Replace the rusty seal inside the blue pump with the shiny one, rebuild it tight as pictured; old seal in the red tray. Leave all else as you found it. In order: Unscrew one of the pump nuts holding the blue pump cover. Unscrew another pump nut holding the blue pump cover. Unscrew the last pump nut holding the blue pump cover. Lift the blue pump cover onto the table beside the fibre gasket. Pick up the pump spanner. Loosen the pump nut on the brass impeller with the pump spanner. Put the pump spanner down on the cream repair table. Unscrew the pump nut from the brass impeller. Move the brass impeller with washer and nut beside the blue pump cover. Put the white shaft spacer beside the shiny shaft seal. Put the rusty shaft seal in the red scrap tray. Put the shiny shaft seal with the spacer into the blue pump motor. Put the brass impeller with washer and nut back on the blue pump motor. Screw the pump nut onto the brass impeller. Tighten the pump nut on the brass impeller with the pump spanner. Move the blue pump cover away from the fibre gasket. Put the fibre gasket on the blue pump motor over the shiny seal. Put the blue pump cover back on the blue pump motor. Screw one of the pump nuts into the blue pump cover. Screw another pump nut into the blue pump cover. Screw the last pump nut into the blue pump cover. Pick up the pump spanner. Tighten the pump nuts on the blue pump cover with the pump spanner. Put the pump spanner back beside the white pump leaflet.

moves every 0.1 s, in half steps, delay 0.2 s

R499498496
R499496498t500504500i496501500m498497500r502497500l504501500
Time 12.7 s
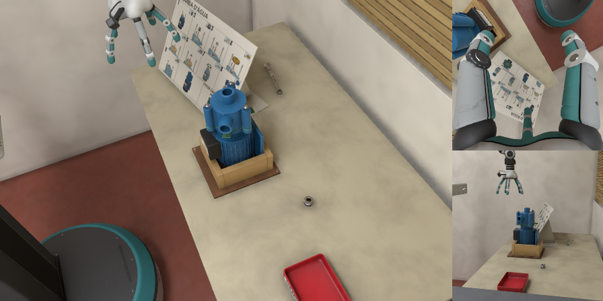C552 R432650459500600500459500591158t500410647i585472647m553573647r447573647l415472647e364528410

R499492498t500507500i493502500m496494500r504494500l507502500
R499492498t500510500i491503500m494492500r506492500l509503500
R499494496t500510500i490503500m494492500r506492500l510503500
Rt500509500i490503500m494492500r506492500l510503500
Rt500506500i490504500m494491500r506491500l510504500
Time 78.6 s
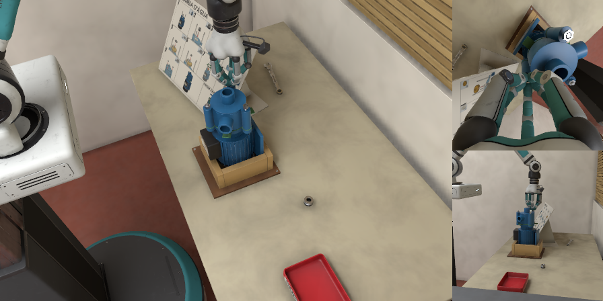C552 R486672444499600493400499500007t500488646i510496646m507508646r494509646l489497646e427539407

R499498498498606491500
R499498498500606492500
R499498498499606494500
R499498496499608494500
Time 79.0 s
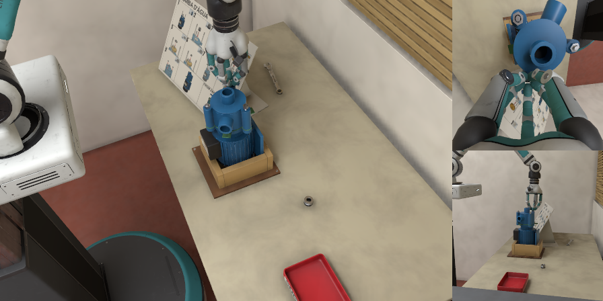C552 R486672444499600493430504571009t500487647i512496647m508510647r493511647l487496647e426539407

R499500498499608494500
R499498498499606494500
R499498498498606493500
R500498498498606491500
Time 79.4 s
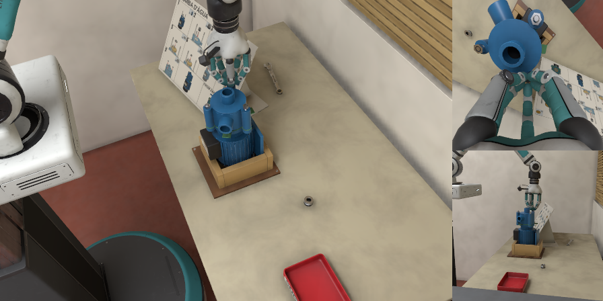C552 R486672444499600494502507600010t500487647i512496647m508510647r492511647l487496647e427539406

R499498498500606492500
R499498496499606494500
R499498496499606494500
R499498498500606492500
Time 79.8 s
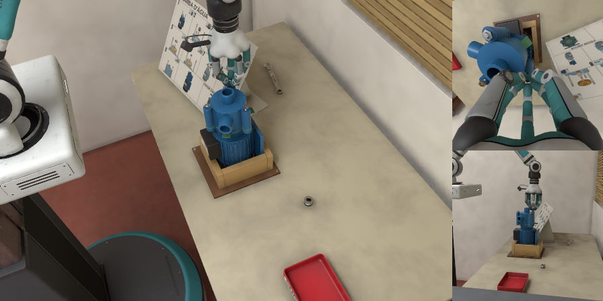C552 R486672444499600493573505569010t500487647i512496647m508510647r492511647l487496647e426539407

R499498498500606492500
R499498498499606494500
R499498498499606494500
R499498498499608494500
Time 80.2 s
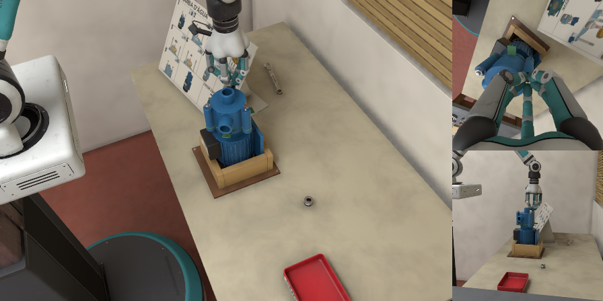C552 R486672444499600493600501496010t500487647i512496647m508510647r492511647l487496647e426539406

R499498498498608493500
R499498496498606493500
R499500498500606492500
R499498498500606492500
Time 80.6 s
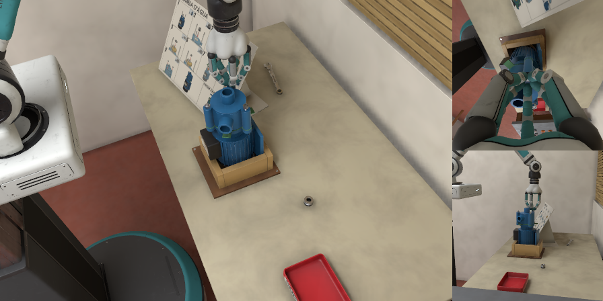C552 R486672444498600493567496426010t500487647i512496647m508510647r492511647l487496647e427539407

R499498498500606492500
R499498498500606492500
R499498498498606493500
R499498498498606493500
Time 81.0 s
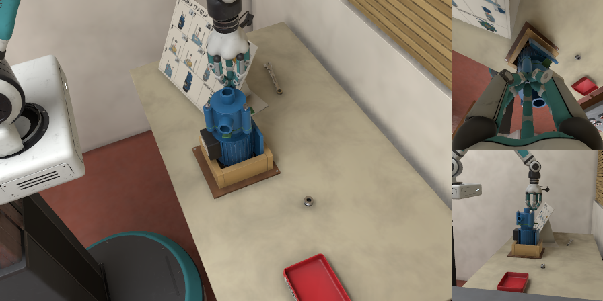C552 R486672444499600494494494400010t500487647i512496647m508510647r492511647l487496647e426539406

R499498498499574496500
R499498496500532498500
hold
hold
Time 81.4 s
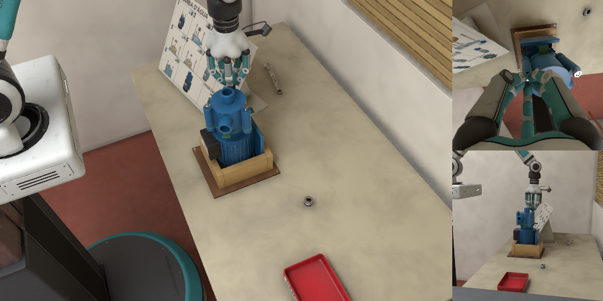C552 R486672444499600493437494423010t500487647i512496647m508510647r492511647l487496647e427539407

R499506498
R499514498500492500500
R499512498501456502500
R499506498501418504500l501500500
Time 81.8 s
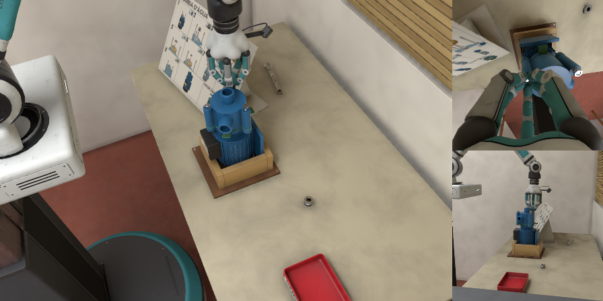C552 R486673444499600493436494423010t500487647i512496647m508510647r492511647l487496647e427539407

R499502496501400506500l502500500
R499500498501394506500t500501499i499501500r501498499
R499500498502394509500t500502499l503501499
R499500496502394509500m499498499r502498499
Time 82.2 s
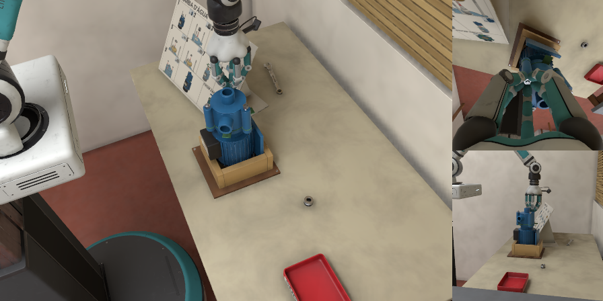C552 R487674444499600493490493401011t500486647i513496647m508511647r492511647l486495647e427540407

R499500496502394507500t500502499i498500500
R499500496501394506500i497500499l503502498
R499500496501394506500t500503498m500497499r503499499
R499500498502394507500l503502498
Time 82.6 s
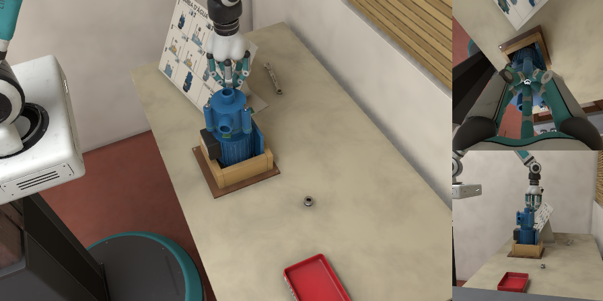C552 R486674444499600493563495422011t500486647i514497648m507511647r491510647l487495647e427540407

R499500498502394509500i496498498l503503498
R499500496500394508500t500503498
R499500498501394506500t500504498i496498498m500496498r503499498
R499500498502394507500l503503498
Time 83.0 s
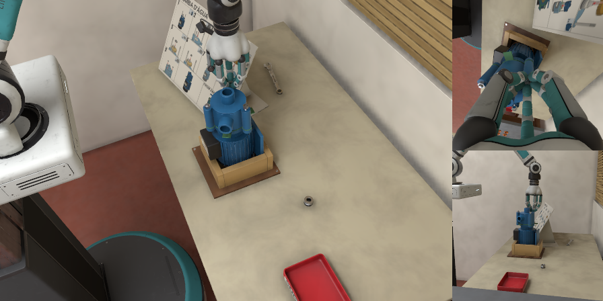C552 R486674444499600493599501489011t500486647i513497647m507511647r492510647l487495647e427540407

R499500496502394507500i495498498r504499498l503503498
R499500498501396506500
R499500498501396506500t500505498
R499498498500394508500r503498499
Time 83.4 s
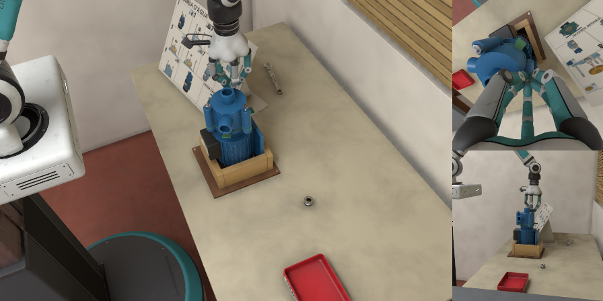C552 R486674444499600494578505563010t500486647i513496647m508511647r493511646l488496647e427540407

R499498498500394508500
R499498498502396507500t500505498i494500498l504502498
R499498498502396507500m498496499r502497499
R499498498501396506500l504501499
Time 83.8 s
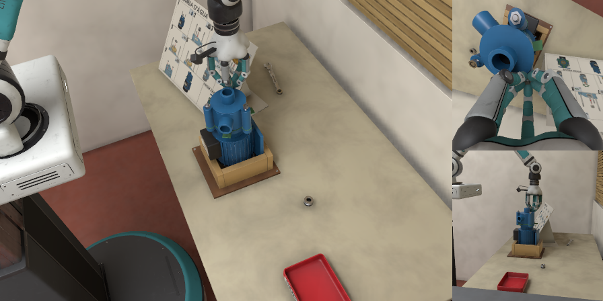C552 R486674444499600493510507599010t500487647i513495647m508511647r493511647l487497647e428540407

R499500498501396506500m498496498
R499500498502396507500i493500497
R499500496502394507500l505501498
R499500496501394506500t500506497m498496497r502497498
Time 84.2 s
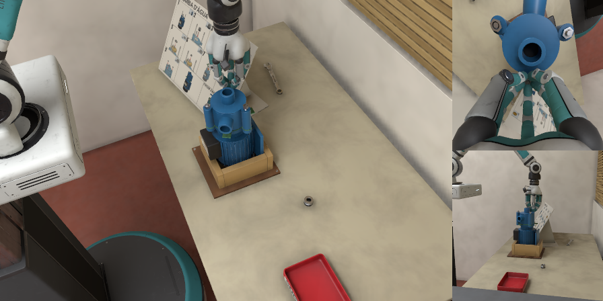C552 R486674444499600493438505578010t500487647i513496647m508511647r493511647l488496647e427540407

R499500498501396506500i493500496m497495497
R499500498501396506500i493500496
R499500498502396507500l504501497
R499500496501406506500
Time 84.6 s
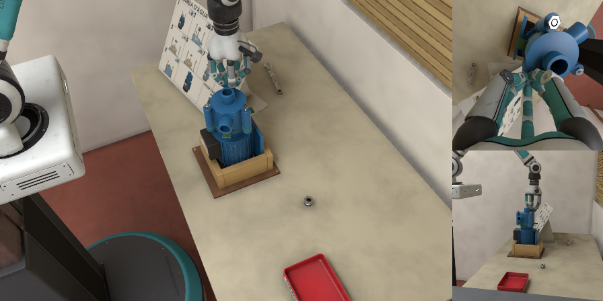C552 R487674444499600493401500512010t500487647i513496647m508511647r493511647l488496647e427540407

R499498496501442504500t500506497i492501496l504501497
Rr503496498
Rm497494497
hold
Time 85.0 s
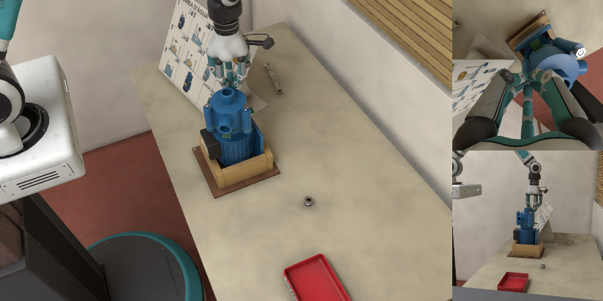C552 R487674444499600493409496458010t500487647i513496647m508511647r492511647l488496646e427540407

Ri492501496r503496497l505501498
R499490498t500506496
R499482498500510500500
R499484498499548496500m497494497
R499494498499584494500t500502499i498500499m499497499r501498499l503501499
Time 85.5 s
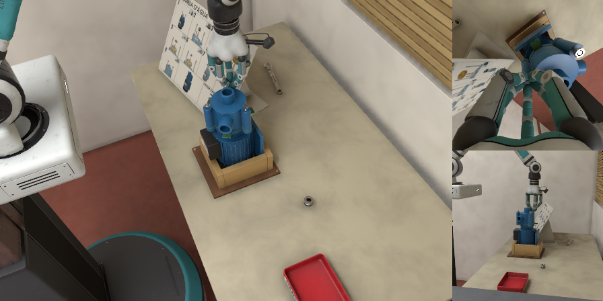C552 R487673444499600494409496459009t500488646i511496646m507510647r492510647l488496647e427539407

R499500498499600494500t500499501i501500500m501500500r500500501l500499500
R499500498499604494500i502500500m501501500l499500500
R499498498498606493500t500499501i501500501r500501500
R499498498498604493500
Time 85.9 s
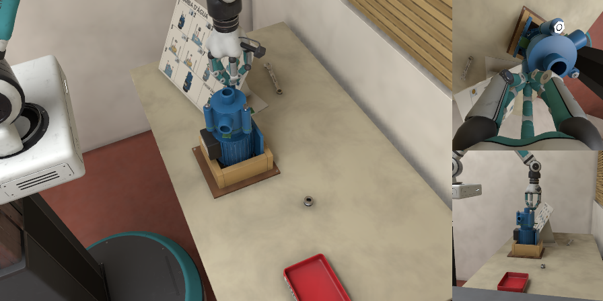C552 R486672444499600494402500519008t500488646i511496646m507509647r493510647l488496647e426539406

R499498498499604494500
R499498498500604492500
R499498496500604492500
R499498498499604494500r500499500
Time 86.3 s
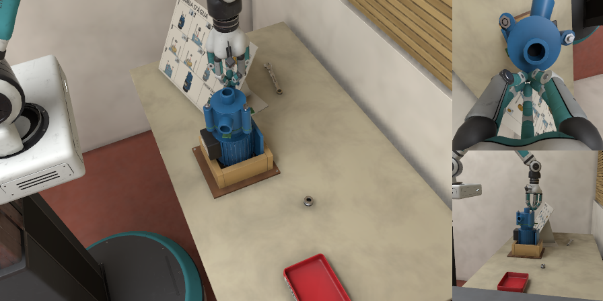C552 R486672444499600493444505582010t500487647i512496647m508510646r493511647l488496647e426539407

R499498498499606494500
R500498498499606494500
R499498498499604494500
R499498496498604493500
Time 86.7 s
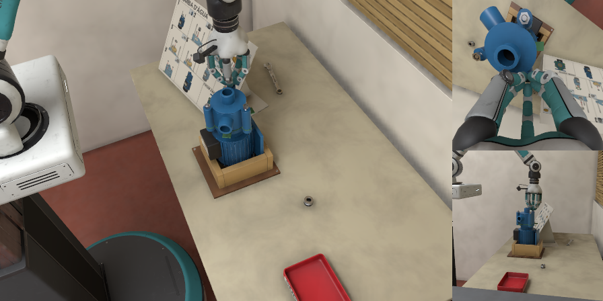C552 R486672444499600493518507598010t500487647i512496647m508510646r492511647l488496647e426539406

R499498498498604493500
R499498498500604492500
R499498498500604492500
R499498496499604494500
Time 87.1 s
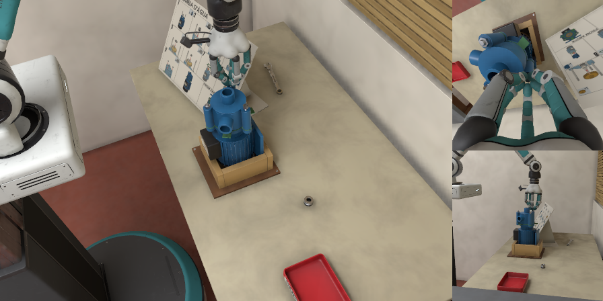C552 R486672444499600493582505557009t500487647i512496647m508510646r492510647l488496647e426539407

R499498498499604494500
R499498498500606492500
R499498498500606492500
R499498498499604494500
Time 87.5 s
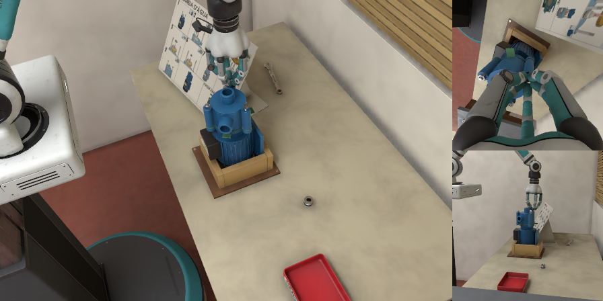C552 R486672444499600493598500483009t500487647i512496647m508510646r492510647l488496647e426539406

R499498498499604494500
R499498496499604494500
R499498496499604494500
R499498498498604491500
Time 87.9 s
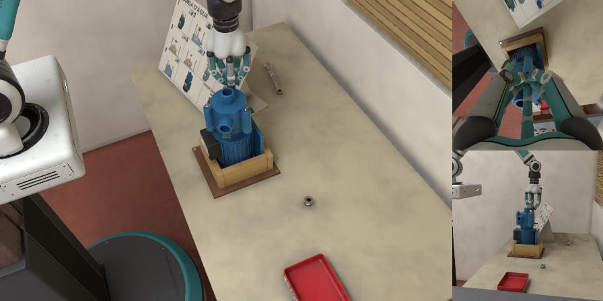C552 R486672444499600493558495418009t500487647i512496647m508510646r492510647l488496647e426539406

R499498498498604491500
R499498498499604494500
R500498498499604494500
R500498498499592494500
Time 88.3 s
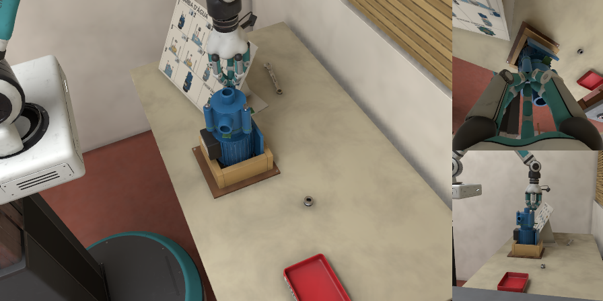C552 R486672444499600493484493402009t500487647i512496647m508510646r492510647l488496647e426539406

R499498498499554496500
hold
hold
R499508498
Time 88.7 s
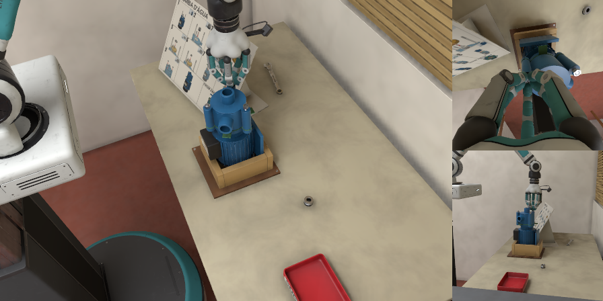C552 R487672444499600493436494424009t500487647i512496647m508510646r492510647l488496647e426539406

R499514498500492500500
R499510498501456502500
R499504496501418506500i499500499l501500500
R499504496501400506500
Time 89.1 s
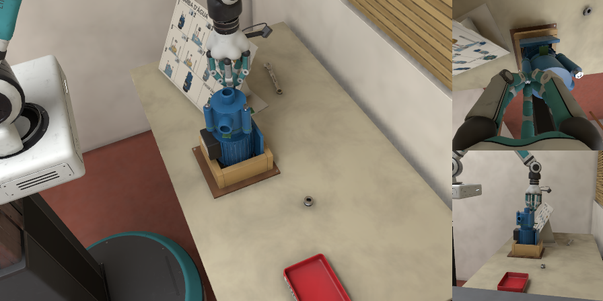C552 R486673444499600493441494420010t500487647i513496647m508510646r492511647l487496647e427539407

R499504498502394507500t500501499m499499500
R499500496502394507500r502499499l502501499
R499500496500394508500r502498499l503501499
R499500498500394508500t500502499
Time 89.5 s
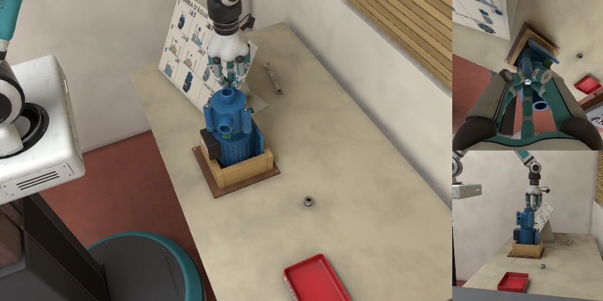C552 R487674445499600493510494401011t500486647i513496647m508511647r491511647l486495647e427540407

R499498498502394507500r502498499l503502499
R499498496502396507500i498500499m499498499l503502498
R499498496502396507500t500503499r503498498l504503498
R499498498501396506500
